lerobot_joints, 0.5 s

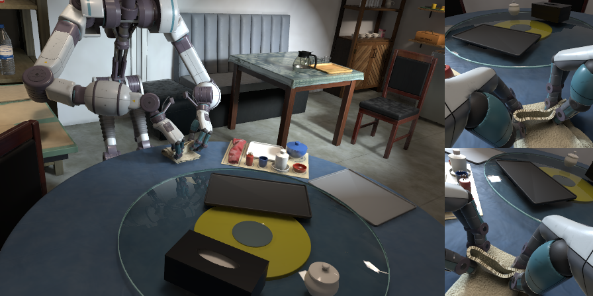R joints 76 35 -77 103 39 -58 68, 684 29 33, -15 28 -95, 98 18 -10, 0, tips 21 41 155, 29 62 154, 6 61 154. L joints 34 30 -25 115 27 -67 56, 655 108 43, 2 -48 -87, -98 -17 8, 1, tips 22 -49 152, 30 -71 154, 6 -70 153. Torso joints 483. Base. Camera 2048 -608 794, -76 48 -43, 49 86 9
{"right_j1.pos": 75.6, "right_j2.pos": 35.1, "right_j3.pos": -77.1, "right_j4.pos": 102.8, "right_j5.pos": 39.1, "right_j6.pos": -57.9, "right_j7.pos": 67.5, "right_grip.pos": 0, "right_thumb_x.pos": 20.9, "right_thumb_y.pos": 41.0, "right_thumb_z.pos": 155.2, "right_index_x.pos": 29.0, "right_index_y.pos": 62.0, "right_index_z.pos": 154.5, "right_middle_x.pos": 6.0, "right_middle_y.pos": 60.9, "right_middle_z.pos": 154.2, "left_j1.pos": 33.6, "left_j2.pos": 30.5, "left_j3.pos": -24.8, "left_j4.pos": 114.6, "left_j5.pos": 27.3, "left_j6.pos": -67.4, "left_j7.pos": 55.6, "left_grip.pos": 1, "left_thumb_x.pos": 21.5, "left_thumb_y.pos": -49.2, "left_thumb_z.pos": 151.6, "left_index_x.pos": 29.8, "left_index_y.pos": -70.7, "left_index_z.pos": 153.8, "left_middle_x.pos": 5.6, "left_middle_y.pos": -70.2, "left_middle_z.pos": 152.9, "t1.pos": 482.9, "forward.pos": 0.0, "left.pos": 0.0, "turn_left.pos": 0.0}

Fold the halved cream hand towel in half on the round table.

{"right_j1.pos": 73.0, "right_j2.pos": 36.3, "right_j3.pos": -76.4, "right_j4.pos": 105.5, "right_j5.pos": 30.1, "right_j6.pos": -55.5, "right_j7.pos": 70.5, "right_grip.pos": 0, "right_thumb_x.pos": 21.2, "right_thumb_y.pos": 48.5, "right_thumb_z.pos": 152.7, "right_index_x.pos": 29.6, "right_index_y.pos": 70.1, "right_index_z.pos": 154.6, "right_middle_x.pos": 5.7, "right_middle_y.pos": 69.8, "right_middle_z.pos": 154.5, "left_j1.pos": 31.7, "left_j2.pos": 30.4, "left_j3.pos": -24.7, "left_j4.pos": 115.4, "left_j5.pos": 22.4, "left_j6.pos": -62.0, "left_j7.pos": 54.9, "left_grip.pos": 15, "left_thumb_x.pos": 21.5, "left_thumb_y.pos": -36.7, "left_thumb_z.pos": 153.9, "left_index_x.pos": 29.9, "left_index_y.pos": -78.6, "left_index_z.pos": 154.9, "left_middle_x.pos": 5.5, "left_middle_y.pos": -78.5, "left_middle_z.pos": 154.8, "t1.pos": 482.8, "forward.pos": 0.1, "left.pos": 0.2, "turn_left.pos": 0.0}
